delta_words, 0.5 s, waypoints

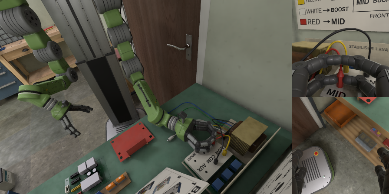R -429 507 435, 55 83 -5, -15 4 -99, 126, tips 18 -74 147, 18 74 147, -18 74 147, -18 -74 147. L 155 490 250, 79 -4 -61, -61 0 -79, 0, tips 18 5 131, 18 -4 131, -18 -11 130, -18 11 130. Base. Camera 560, -13 67 73, 98 19 0

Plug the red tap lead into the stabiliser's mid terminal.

R right 0 L left 15 up 6 away 14 tipaway 0 open 20t500512500i500486500m500490500r500509500 B500500500
